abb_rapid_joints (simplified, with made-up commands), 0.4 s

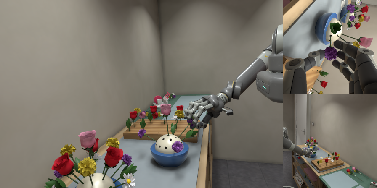R joints 110 81 47 139 21 15 -163, 422 -47 138, 67 63 -39, 14 41 90, 32, tips 0 -26 175, 30 18 176, 0 29 179, -30 19 176. Torso joints 864. Base. Camera 321 837 426, 35 -92 -16, -94 -34 -9
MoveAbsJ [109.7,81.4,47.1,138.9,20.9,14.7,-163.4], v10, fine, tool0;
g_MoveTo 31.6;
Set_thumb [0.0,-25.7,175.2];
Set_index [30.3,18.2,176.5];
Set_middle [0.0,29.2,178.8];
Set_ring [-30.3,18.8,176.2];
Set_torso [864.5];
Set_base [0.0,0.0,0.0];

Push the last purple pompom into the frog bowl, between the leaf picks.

MoveAbsJ [109.4,83.9,47.5,138.9,16.9,11.9,-158.7], v40, fine, tool0;
g_MoveTo 17.0;
Set_thumb [0.0,-16.7,173.2];
Set_index [30.3,17.7,176.5];
Set_middle [0.0,15.2,175.8];
Set_ring [-30.3,18.2,176.3];
